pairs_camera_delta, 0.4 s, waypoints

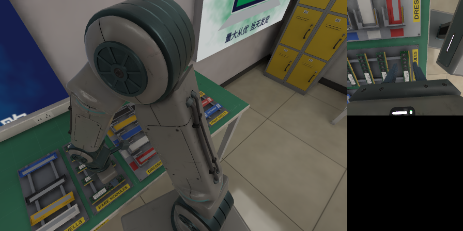R -223 225 615, 1 65 76, 65 57 -50, 41. Base. Camera 674, 0 -65 -76

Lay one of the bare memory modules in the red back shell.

position x=-22 y=+29 z=-3 rotation rx=-0.3 ry=-0.9 rz=-0.6
